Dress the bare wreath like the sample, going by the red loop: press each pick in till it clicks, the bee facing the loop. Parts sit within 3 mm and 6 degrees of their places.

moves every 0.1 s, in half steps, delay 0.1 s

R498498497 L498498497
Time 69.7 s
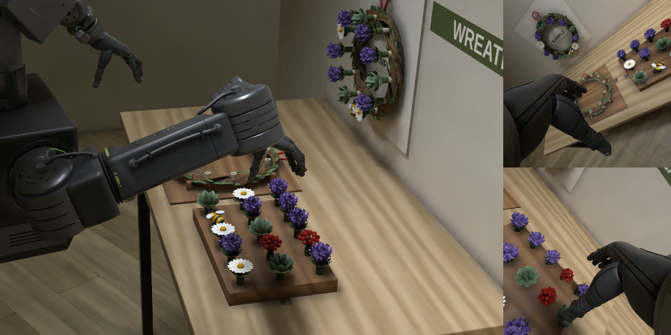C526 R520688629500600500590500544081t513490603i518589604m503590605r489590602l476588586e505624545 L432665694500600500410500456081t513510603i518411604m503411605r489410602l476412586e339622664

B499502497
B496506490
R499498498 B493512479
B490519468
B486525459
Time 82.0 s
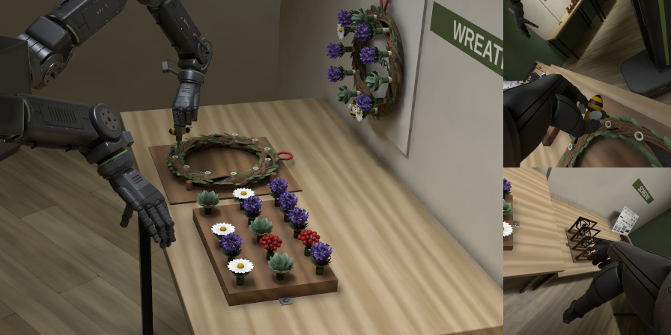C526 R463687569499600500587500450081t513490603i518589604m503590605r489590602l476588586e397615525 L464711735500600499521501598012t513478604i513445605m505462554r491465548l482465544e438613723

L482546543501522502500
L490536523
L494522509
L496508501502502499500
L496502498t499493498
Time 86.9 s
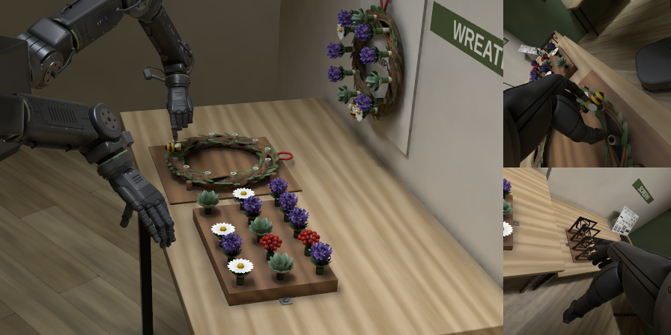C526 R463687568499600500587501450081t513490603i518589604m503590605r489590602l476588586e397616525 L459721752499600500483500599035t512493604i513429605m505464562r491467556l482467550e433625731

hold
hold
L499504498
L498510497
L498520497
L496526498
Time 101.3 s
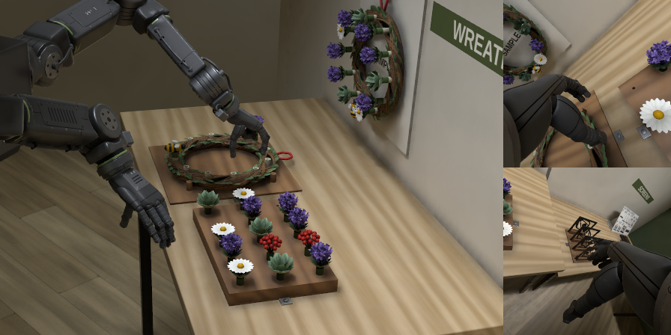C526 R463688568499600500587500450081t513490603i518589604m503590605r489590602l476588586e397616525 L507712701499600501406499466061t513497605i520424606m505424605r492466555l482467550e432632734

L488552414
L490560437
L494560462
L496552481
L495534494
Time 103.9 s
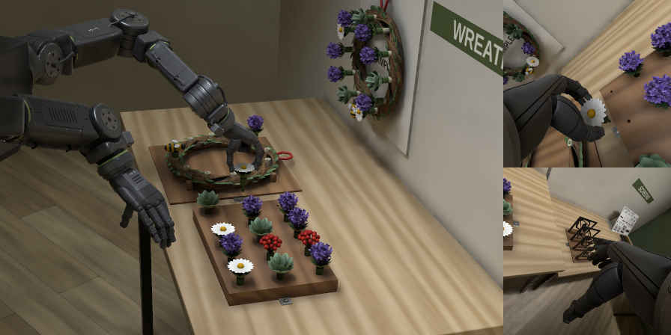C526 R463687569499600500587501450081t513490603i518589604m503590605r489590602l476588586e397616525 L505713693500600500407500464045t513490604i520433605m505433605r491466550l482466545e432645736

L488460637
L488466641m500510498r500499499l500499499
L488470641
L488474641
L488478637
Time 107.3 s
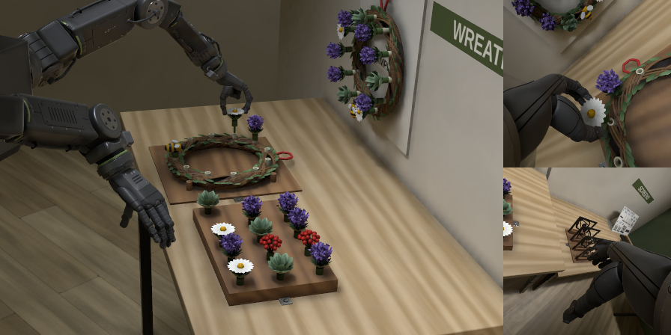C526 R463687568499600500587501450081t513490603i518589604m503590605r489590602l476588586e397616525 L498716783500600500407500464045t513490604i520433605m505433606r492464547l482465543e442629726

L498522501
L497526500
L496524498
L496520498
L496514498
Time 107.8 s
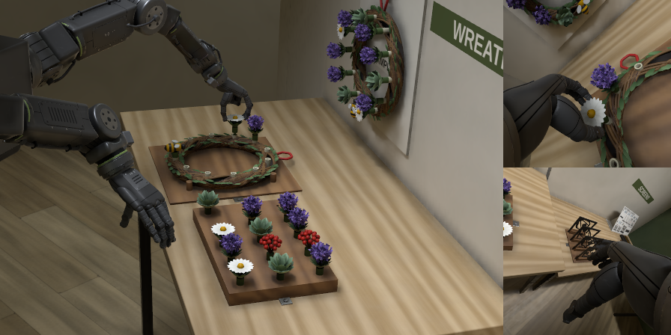C526 R463687568499600500587501450081t513490603i518589604m503590605r489590602l476588586e397616525 L498722783500600500407499464045t513490604i520433605m505433606r492464547l482465543e442633727

hold
hold
L497502500
L497502500
hold
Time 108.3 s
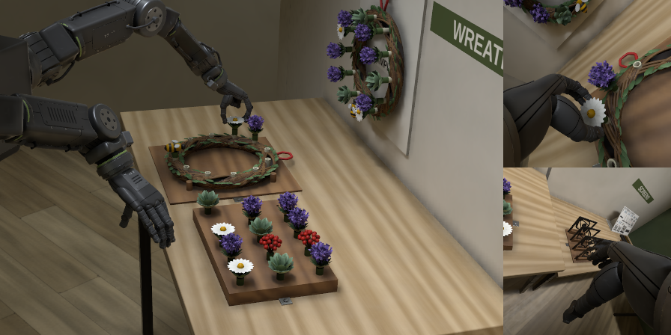C526 R462687568499600500587500450081t513490603i518589604m503590605r489590602l476588586e397616525 L498723783500600500407500464045t513490604i520433605m505433605r492464547l482465543e441635728

hold
L497500500t501490499i500504500m500505499
L497498500t501500500i500500501m500501500
Lt500501500i500499500m500499500
L496496498t500501500i500498500m500498500
L496488498t500501500i500498499m500497500
L496480498t500502500i500497500m500497500
L493474498t500506500i500493500m500493500r500500502l500502502
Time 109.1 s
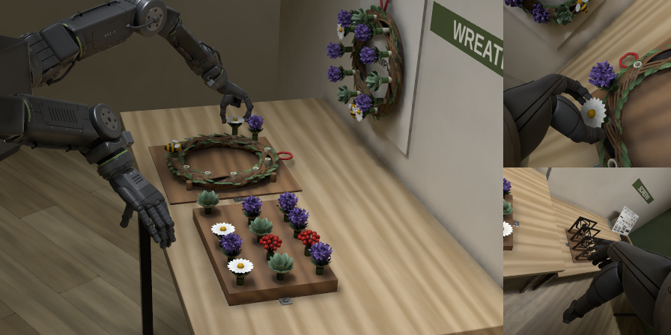C526 R463688569499600500587501450081t513490603i518589604m503590605r489590602l476588586e397616525 L498723783500600500407500464050t513493604i520431605m505430605r492464547l482465543e442635728

L489470496t500505500r500501503l500501503
L477474490t500503500r500502506l500502504
L464482485
L454494482r500500503l500500501
L451504482r500500503l501500503
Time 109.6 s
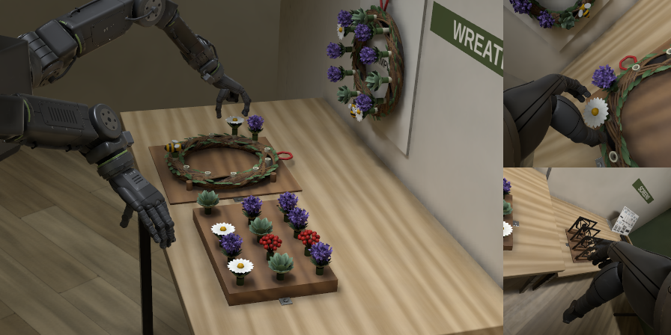C526 R463688568499600500587501450081t513490603i518589604m503590605r489590602l476588586e397616525 L495718781500600500407500464062t513498604i520424606m505424605r492466553l482467547e441629727

L462514486
L477520490
L489526496
L493532498
hold
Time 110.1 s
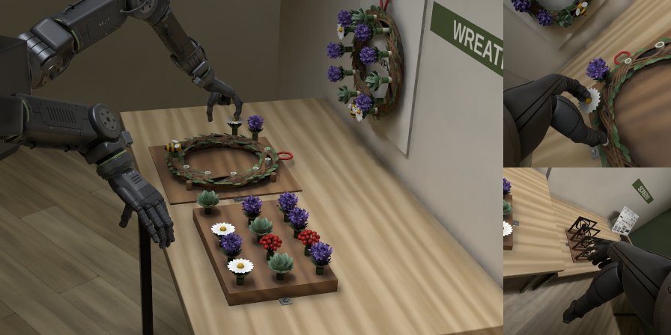C526 R462687568499600500587500450081t513490603i518589604m503590605r489590602l476588586e397616525 L490720779501600501407501464063t513498604i520424605m505422604r492466555l482467550e437625729

L494528499
Lm501503501
Lm501503502
hold
Lm501503502
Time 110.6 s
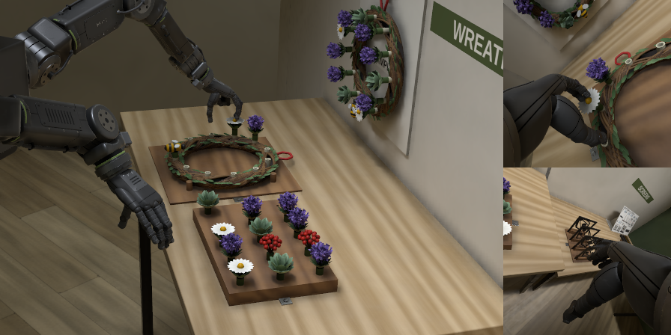C526 R462688568500600500587500450081t513490603i518589604m503590605r489590602l476588586e397616525 L490720779503600502407503464062t513498604i520424605m505423604r492466555l482467550e436627730

L493518500
L493500500
L495476494m501503502
L498448487
L507428462
L519420428m500499500
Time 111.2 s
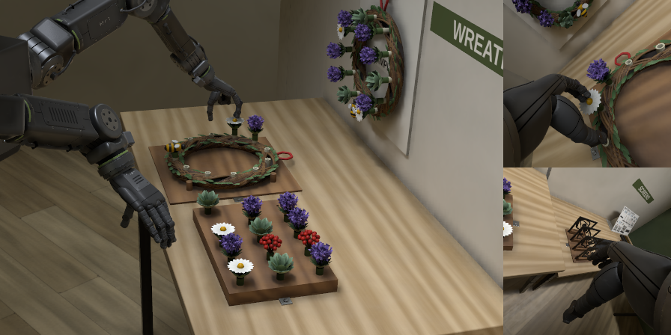C526 R463688569499600500587501450081t513490603i518589604m503590605r489590602l476588586e397616525 L490718779501600500407501464061t513498604i520424606m506425606r492466555l482467550e437623728

L529434396m499498499
L539452376
L545472366
L545484364
L544490359
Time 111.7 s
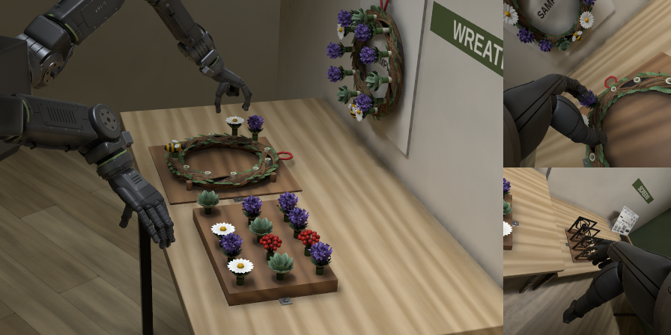C526 R463687568499600500587501450081t513490603i518589604m503590605r489590602l476588586e397616525 L497706760500600500407500463062t513498604i520424606m505424605r492466555l482467550e437608720

L545490356
L546490355
L549492356
L550496357
L549500358
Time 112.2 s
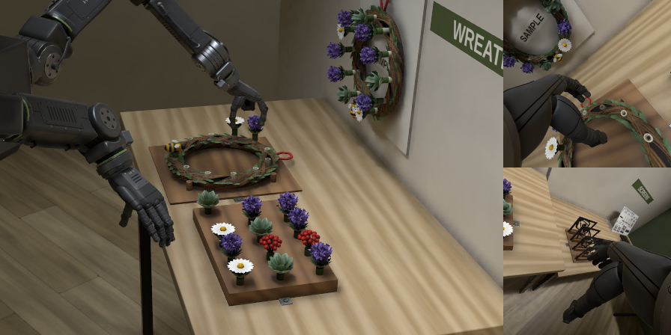C526 R462687569499600500587500450081t513490603i518589604m503590605r489590602l476588586e397616525 L507705732499600500407499464062t513498604i520424606m505424605r492466555l482467550e429612729

L547502360499502498500e548562494
L547502362e560554477
L545502364e574532452
L547506362e585508424
L547514360
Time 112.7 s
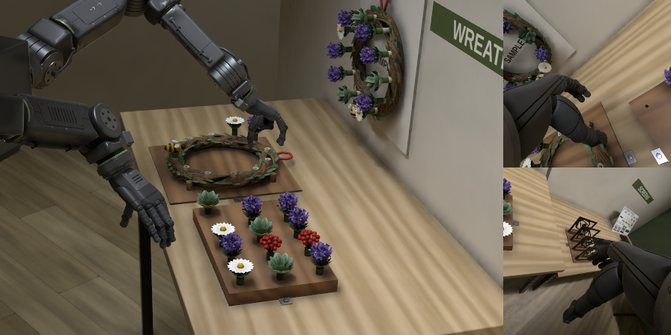C526 R463687569499600500587500450081t513490603i518589604m503590605r489590602l476588586e397616525 L518706704500600501407500464062t513498604i520424606m505424605r492466555l482467550e439622726

L548522357
L541532364
L532542383
L522556413
L512570449
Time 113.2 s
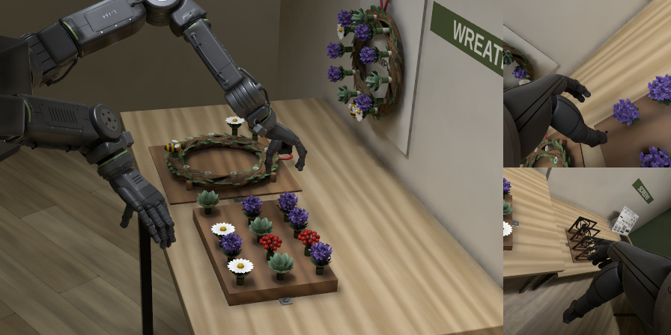C526 R463688568499600500587500450081t513490603i518589604m503590605r489590602l476588586e397615525 L528710678500600501407500464062t513498604i520424606m505424605r492466555l482467550e456621706

L504574475
L500566490
L498546497
L496526498
hold
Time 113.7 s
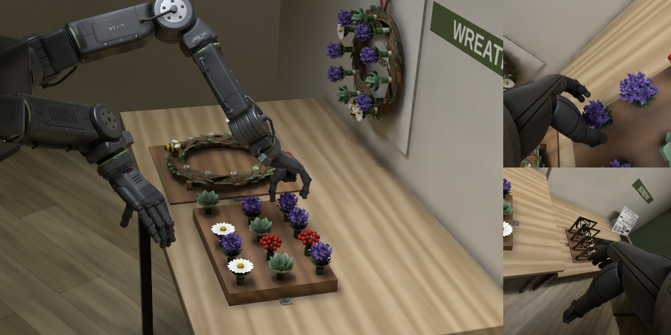C526 R463687569499600500587500450081t513490603i518589604m503590605r489590602l476588586e397615525 L530723671500600500407500464062t513498604i520424606m505424605r492466555l482467550e462629697

hold
L497498500
hold
Lt500497500i500502500m500503500
L498500501t500494500i500504500m500505500
L498502501i500504500m500505500
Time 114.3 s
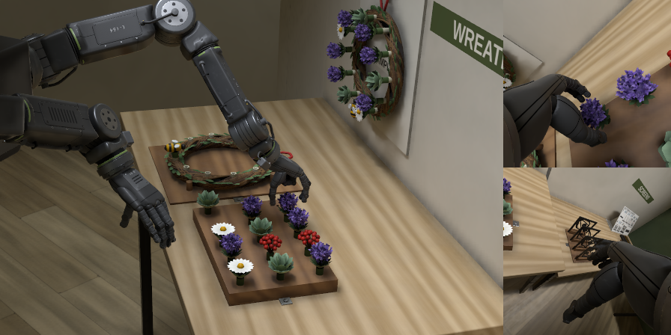C526 R463687568499600500587501450081t513490603i518589604m503590605r489590602l476588586e397615525 L530725671500600500407500465059t513497604i520425606m505425605r492466555l482467550e463630696

Lt500495500i500504500m500505500
Lt500495500i500504500m500505500
Lt500495500i500504500m500505500
Lt500495500i500505500m500505500
L497498500t500501500i500505500m501500500
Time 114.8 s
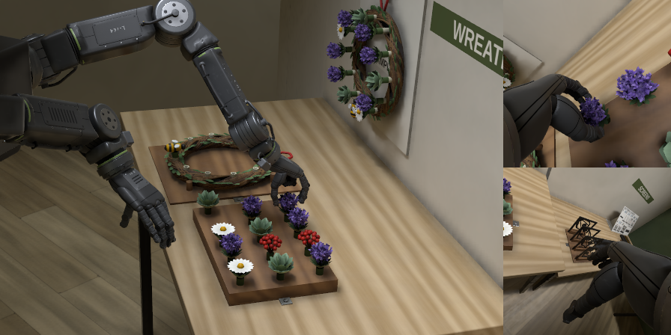C526 R463687568499600500587501450081t513490603i518589604m503590605r489590602l476588586e397615525 L530725671500600500407500465046t513490604i520431606m505432605r492466555l482467550e463630696

L497496500t499500500i500500499m500501500
L497482500t501481497i499507499m500509498r500500499l500500499
L497464500t503462489i498516497m499518494r500500497l500500498
L497442502t505453480i498524494m499524491e489466508
L492430509t505455481l501500498
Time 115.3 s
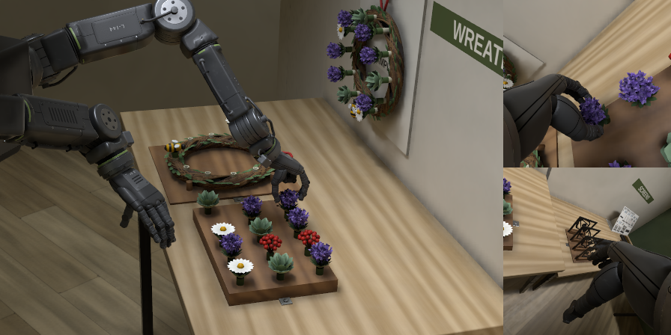C526 R463688568499600500587501450081t513490603i518589604m503590605r489590602l476588586e397615525 L531723671500600500407500465043t513488604i520433605m505433605r492466554l482467549e462629697

L482430536500498500500t505454479i498525493m500526490r500500498l501500498
L468438564500494500500r500500498
L458450594500492500500r500500498l500500498
L450462613501490502500
L444472625501488502500r499500498l500500498e424504602
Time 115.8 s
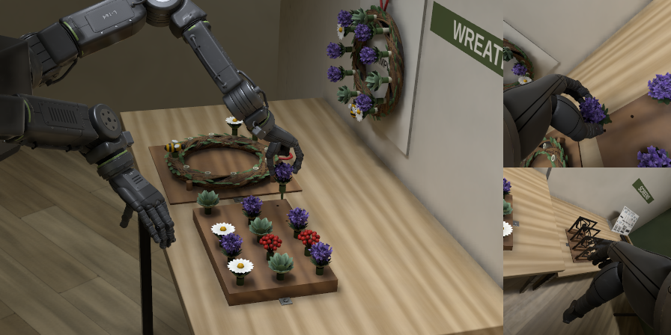C526 R463688568499600500587501450081t513490603i518589604m503590605r489590602l476588586e397615525 L526710682500600500408500462041t513487604i521434605m505433605r492466551l483467546e455622708

L442480629501486502500e419512598
L439486628500484500500e416516591
L439490626500484500500r500499498l500499499e421502572
L439494626501484502500e432480546
L439494628501484502500e442456523
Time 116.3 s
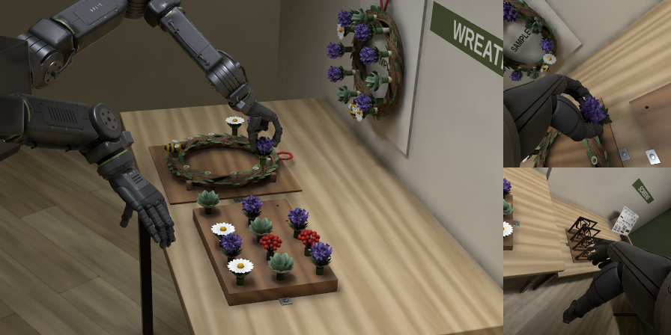C526 R463687569499600500587501450081t513490603i518589604m503590605r489590602l476588586e397616525 L515706708500600499412500453041t513487604i521434605m505433605r492466548l482466544e438623727

L438492631501482502500e450448510
L439490636501480502500e455448504
L438490637503480500500e460454500
L439490638503482500500e466462498
L439492636503482500500e472470499
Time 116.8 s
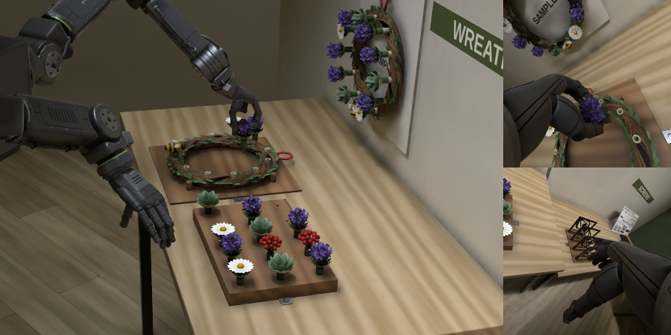C526 R463688568499600500587501450081t513490603i518589604m503590605r489590602l476588586e397616525 L503706734500600499418499443041t513487604i521434605m505433605r492466548l482466544e427613730

L441494634503482500500e479476498
L440496633502482499500
L440500633502484499500
L441506632501486502500
L442510629501486502500e514512499
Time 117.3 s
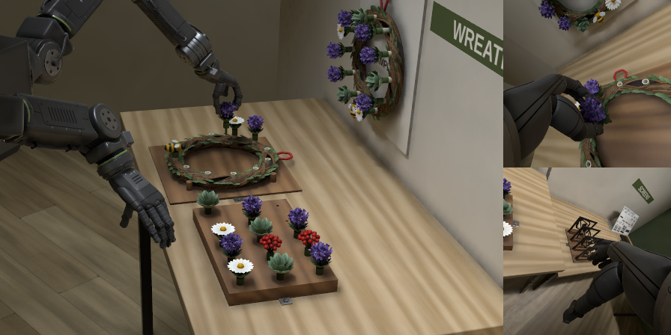C526 R463687568499600500587501450081t513490603i518589604m503590605r489590602l476588586e397616525 L492705758500600499425500434041t513487604i521434605m505433605r492466548l482466544e422609730

L449518616503490500500e507528512
L458526597502492499500
L469534566502494499500
L482536536
L492526516
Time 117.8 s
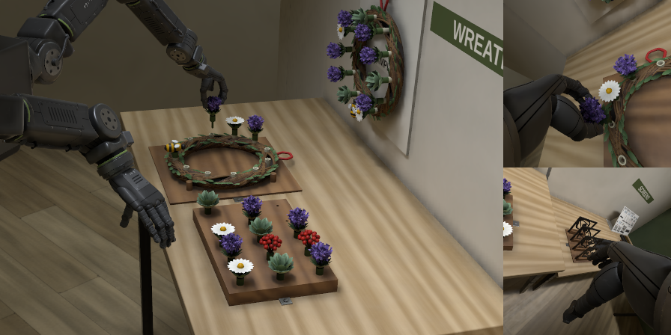C526 R463687569499600500587500450081t513490603i518589604m503590605r489590602l476588586e397616525 L482711781500600499429499429041t513487604i521434605m505433605r492466548l482466544e422614733

hold
hold
hold
hold
L494506499
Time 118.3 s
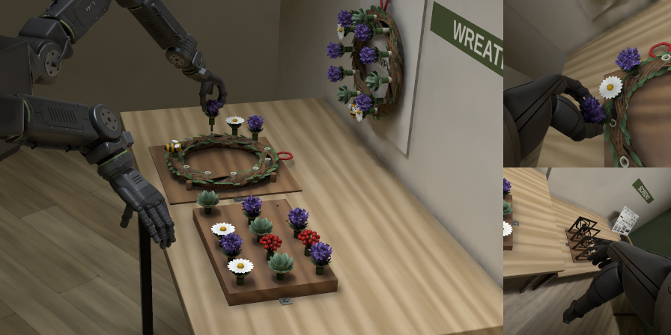C526 R463688568499600500587501450081t513490603i518589604m503590605r489590602l476588586e397616525 L482714782500600500430499429041t513487604i521434605m505433605r492466548l482466544e424617734

L496514498e515510496
L496522498e508518504
L496528498i496526493r500499499l500499499
L496530498
L496530498
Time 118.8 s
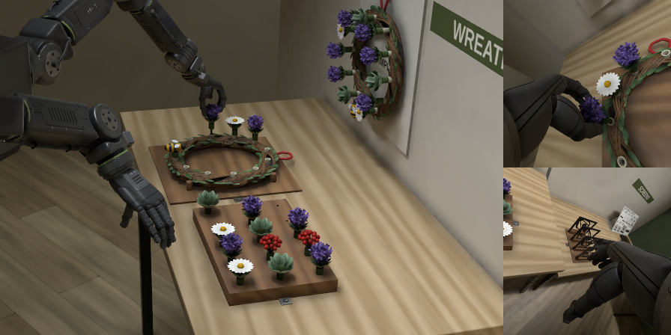C526 R463688568499600500587501450081t513490603i518589604m503590605r489590602l476588586e397616525 L482717782500600500430499429041t513487604i520434605m505433605r492465547l482465543e424619734

L496528498
L496528498
L498524497
L496526498
L497528500
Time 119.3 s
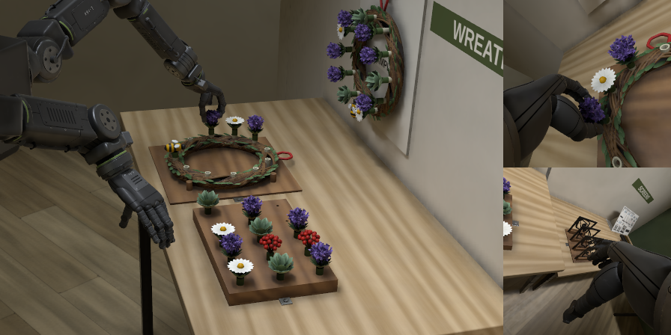C526 R462688568499600500587501450081t513490603i518589604m503590605r489590602l476588586e397616525 L482721782500600500430500429041t513487604i519433605m504433605r492465547l482465543e422624737

hold
hold
hold
L497510500t503464488i499520496m500520494r500499500
L497498500t501487498i500507499m500507499
L497496500t500501500i499500500m500500501r500501500
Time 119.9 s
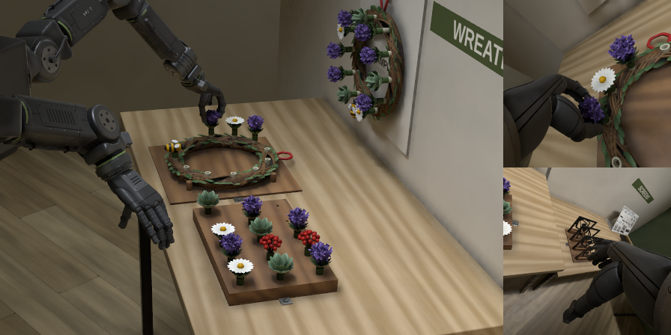C526 R462688568499600500587501450081t513490603i518589604m503590605r489590602l476588586e397616525 L481721782501600500430501429041t513486604i520433605m504433605r492465547l482465543e422624738

L497494500t500501500i499499500m500499500r500501500
L496480498t500501500i499498500m500498500
L494460499t500501500i500498500m500498500
L498436497t500505499i500494500m500495500r500500501l500501501e514448472
L498424491500502500500t499511499i500489500m500490500r500501503
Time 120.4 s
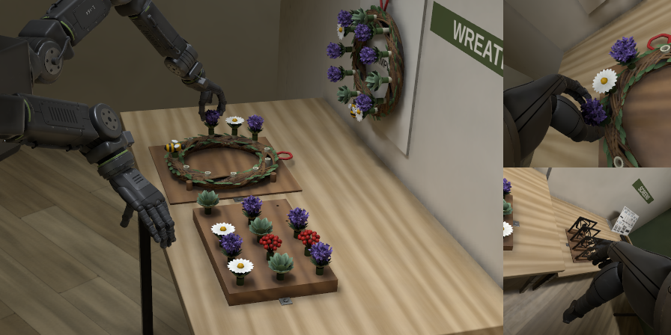C526 R463687569499600500587500450081t513490603i518589604m503590605r489590602l476588586e397616525 L482719783500600500430499429048t514490604i519431605m504431605r492465547l482465543e423621736

L505426466500506500500t499508500i500492500m501492500l500502504
L509438438500512500500t499504501i500497500m501497500r500501506
L515456404500520500500t500499501i500502500m501501500
L523470378500528500500
L528480361499534498500r500500502l501500501
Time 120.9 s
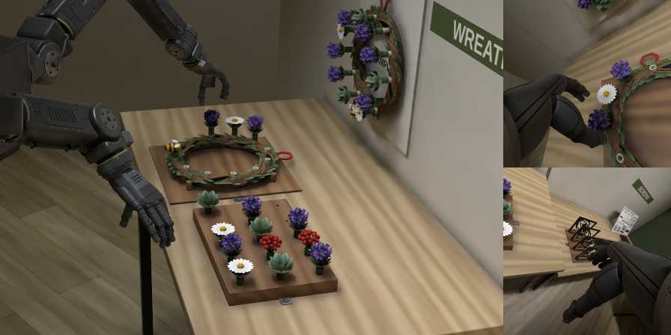C526 R463687568499600500587500450081t513490603i518589604m503590605r489590602l476588586e397616525 L483706775499600500426499433064t512499604i519422605m505423606r492467553l482467547e422609730

L529486358499538498500l501500501
L530492357499540498500l500500501
L531496354499544498500l500500501
L532500353499546498500r500500501l500500501
L531500354499548498500l500500501
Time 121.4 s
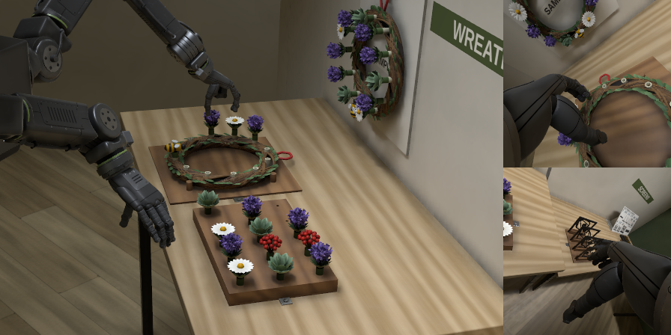C526 R463687568499600500587500450081t513490603i518589604m503590605r489590602l476588586e397616525 L490703747499600500412500453062t513498605i519423605m506423606r492467555l482467548e415607733

L531502354500548500500l500500502e529514496
L529504356500548500500
L529504356497548500500
L529506356497548500500
L529506356497548500500
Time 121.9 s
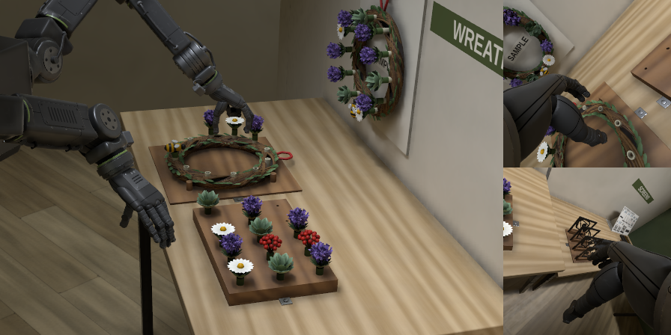C526 R463687568499600500587500450081t513490603i518589604m503590605r489590602l476588586e397616525 L497704718499600501401499485062t513498605i519423605m506423606r492467556l482467550e420611732

L529508356499546498500
L529510356499544498500e560558493
L530514357497542500500e564570489
L530518360497538500500e568578484
L528524367497534500500e575562466
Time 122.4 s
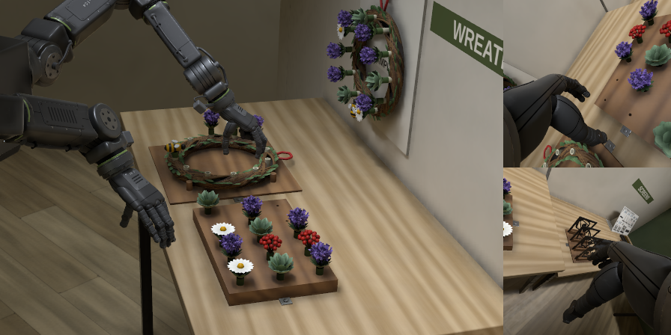C526 R463687568499600500587500450081t513490603i518589604m503590605r489590602l476588586e397616525 L504706689499600501401499517062t513498605i519423605m506423606r492467556l482467550e432620731

L524534385499526498500
L518546407497520500500e573516438
L509562436e560522447
L502572463e547532460
L499570486
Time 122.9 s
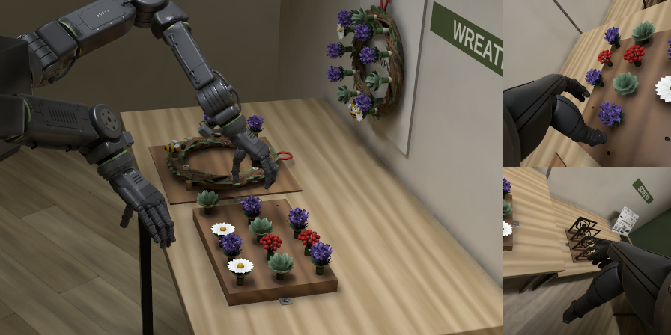C526 R463688568499600500587500450081t513490603i518589604m503590605r489590602l476588586e397616525 L510714667499600501406499534062t513498605i519423605m506423606r492467556l482467550e446627722

L498558497
L498536501499500498500
L497518500
hold
L497500500
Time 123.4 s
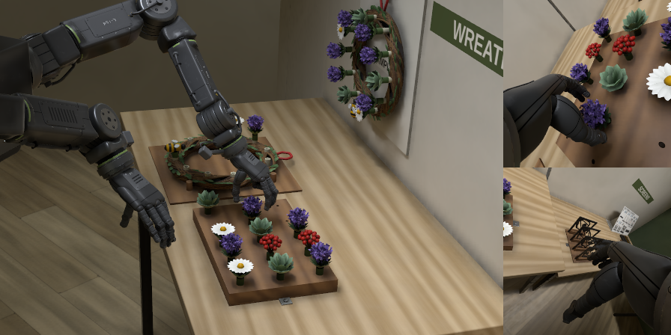C526 R463687569499600500587500450081t513490603i518589604m503590605r489590602l476588586e397615525 L510724666499600500406499535062t513498605i519424605m506423606r492467556l482467550e450633719

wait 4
L498498501
hold
hold
hold
L497500500t500496500i501505500m500505500
L496502498
Lt500496500i500505500m500505500
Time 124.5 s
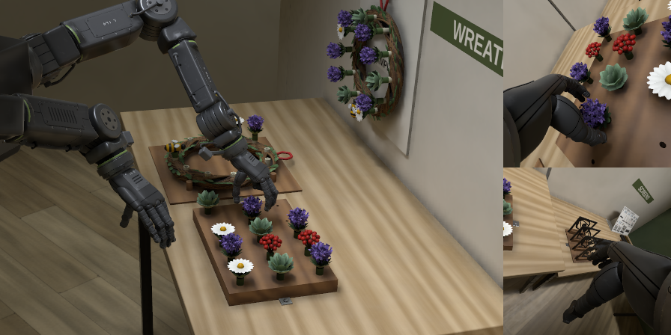C526 R463687568499600500587501450081t513490603i518589604m503590605r489590602l476588586e397616525 L510725666499600500406500535060t513497605i520425605m506424606r492467556l482467550e450633719

Lt500496500i500505500m500505500
Lt500496500i500505500m500505500
Lt500496500i500505500m500505500
Lt500496500i500505500m500505500
L497496500t500501500i499500500m500501500
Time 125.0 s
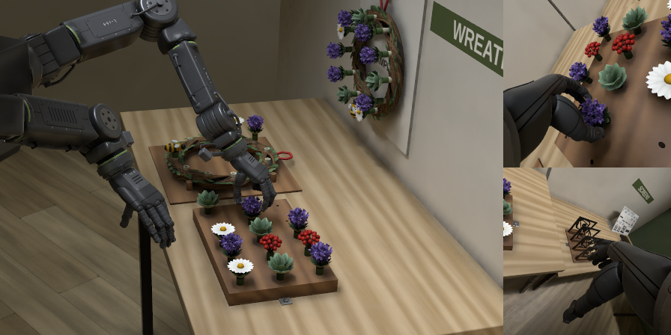C526 R463687568499600500587501450081t513490603i518589604m503590605r489590602l476588586e397616525 L510725666499600500406500535047t513491605i520433605m505432606r492467556l482467550e450634719

L497482500t501482498i499508499m500508498r500500499l500500499
L497466500t503464490i498517497m499516494r500500497l501500498
L497444502t504452481i498524494m499523491
L493432508t504455481l501500498
L486430531t504454479i498527492m500525490r500500498l500500498
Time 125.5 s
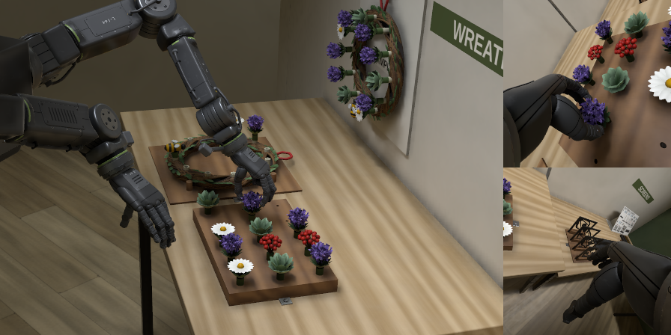C526 R463688568499600500587501450081t513490603i518589604m503590605r489590602l476588586e397616525 L510721666500600500406500535042t513488605i520434605m505435605r492467553l482467548e449631720

L476438561t505454480r500500498
L463450588r500500498l500500498e424474559
L455462606e424446542
L449472618t505454479r500500498l501499498
L448478627
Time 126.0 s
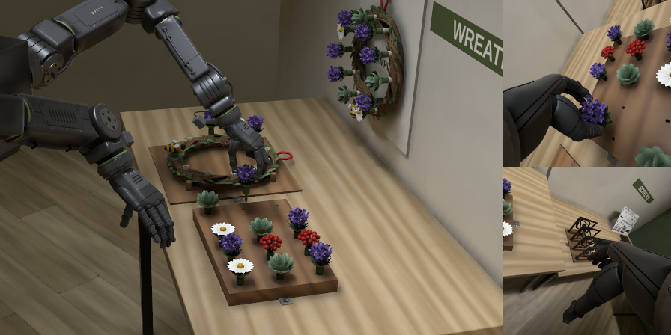C526 R463687569499600500587501450081t513490603i518589604m503590605r489590602l476588586e397616525 L505710678500600499407500536041t513488605i521435605m506435605r492467551l482467546e437625729

L447482632
L446486635r499499498l500500499
L448486637
L448488634
L447488632r500499499l500499499
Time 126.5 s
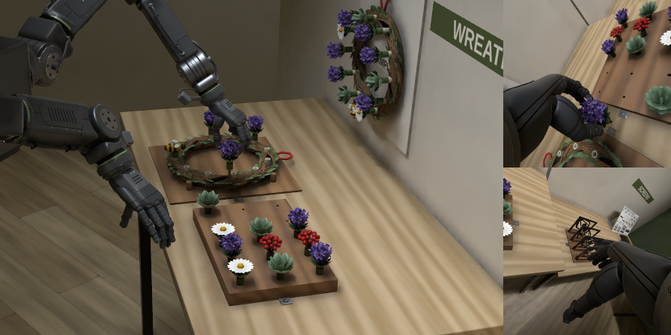C526 R463687568499600500587501450081t513490603i518589604m503590605r489590602l476588586e397616525 L495707704500600499407500535041t513488604i521434605m506435605r492466548l482466544e427606726

L447490632
L447490632
L446492631
L447494630
L447496630
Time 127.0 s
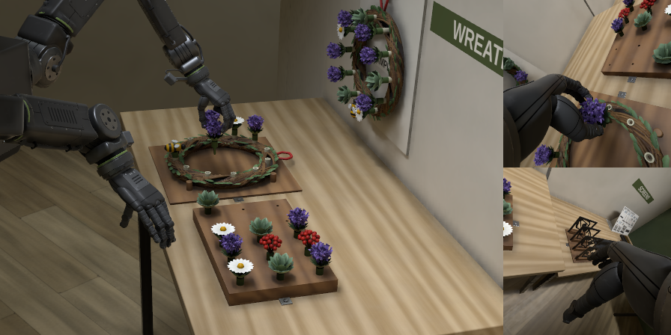C526 R463688568499600500587501450081t513490603i518589604m503590605r489590602l476588586e397616525 L485705730500600499406500535041t513488604i521434605m506435605r492465548l482465543e427600721

L447500630
L447502630
L446508628
L448514624
L454524609
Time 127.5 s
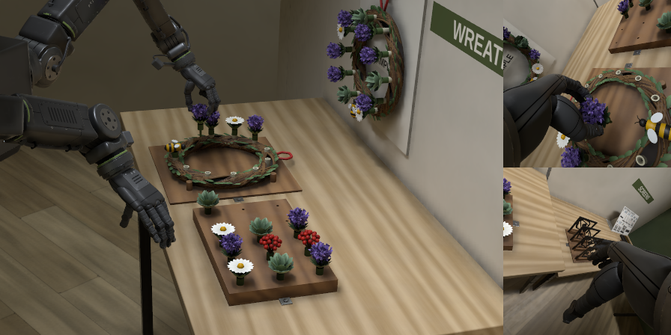C526 R463687568499600500587501450081t513490603i518589604m503590605r489590602l476588586e397616525 L475705757500600499406500535041t513488604i521434605m506435605r492465548l482465543e427607727

L463532590
L473538560t506454480m498525491r500499499
L485536534
L492526513
hold
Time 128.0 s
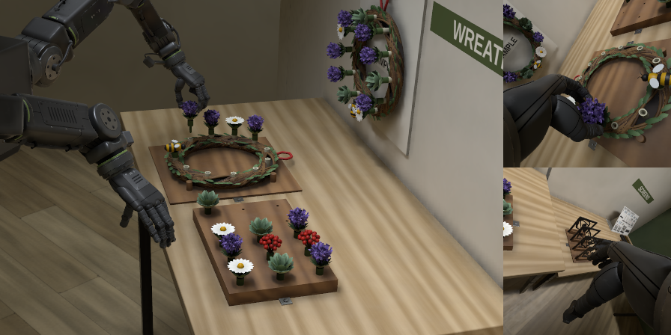C526 R463687569499600500587500450081t513490603i518589604m503590605r489590602l476588586e397616525 L468712774499600499407500535041t513488604i520434605m505435605r492465547l482465543e426619734

hold
L497500500
hold
hold
L497506500
L498514497
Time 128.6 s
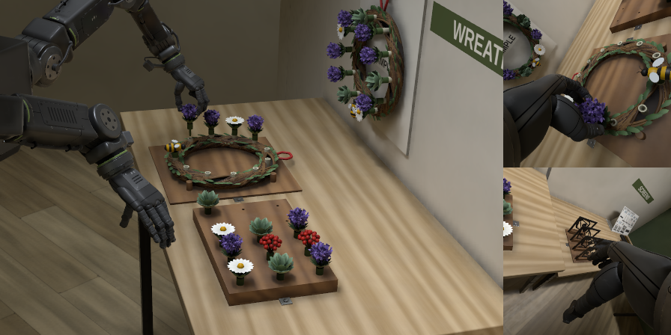C526 R463687568499600500587501450081t513490603i518589604m503590605r489590602l476588586e397616525 L468714775499600500406499535041t514488605i520434605m504436605r492465547l482465543e426621734

L498522497
L498526497
L497530500
L497530500
L497530500
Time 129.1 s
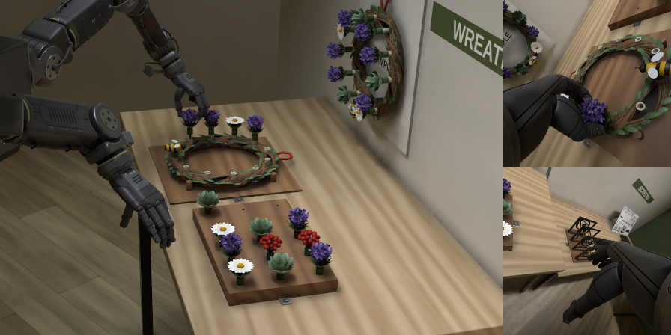C526 R463687568499600500587501450081t513490603i518589604m503590605r489590602l476588586e397616525 L468718774499600500406499535041t514488605i520434605m504436605r492465547l482465543e426624735

L497528500t503453479
L496526498
L496528498
L497528500
hold
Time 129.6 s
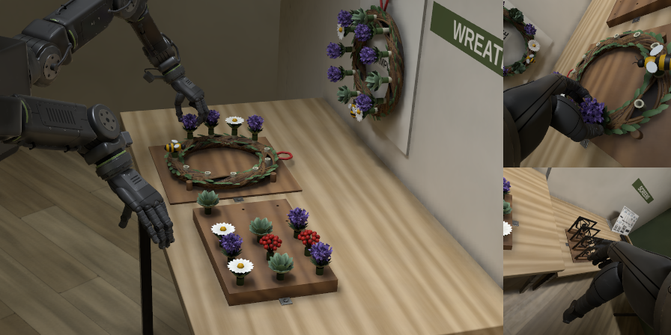C526 R462687568500600500587500450081t513490603i518589604m503590605r489590602l476588586e397616525 L468721774500600500406500535041t513488604i520435605m504435605r492465547l482465543e426628736

hold
hold
hold
Le489514508
Le478514514
Le470514517
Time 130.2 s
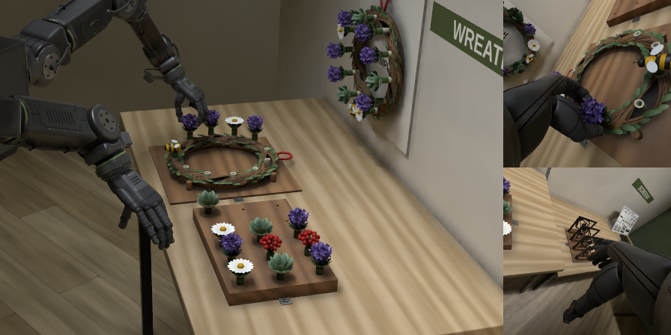C526 R462688568499600500587501450081t513490603i518589604m503590605r489590602l476588586e397616525 L468721774500600501406500535041t513489604i520435605m504436605r492465547l482465543e426628737

Le470516517
Lt504455482i498523494m501522492e470518517
L497516500t501479496i499511498m501510497
L497500500t500501500i500500501m499500500
L496496501t500501500i500499500m499499500
